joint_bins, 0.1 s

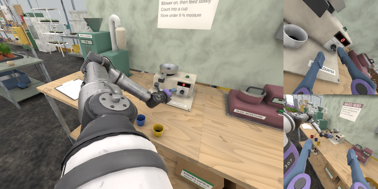R joints 44 19 -7 125 -79 81 -14, 373 -73 375, -1 99 -12, 100 1 1, 100. L joints 69 99 -107 112 -28 -48 9, 442 638 84, 83 50 -23, 41 -28 87, 38. Torso joints 261. Camera 66 85 491, 24 80 -55, 96 -29 0

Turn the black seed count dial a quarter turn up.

128 128 128 128 128 128 128 255 129 121 128 126 135 119 137 93 128
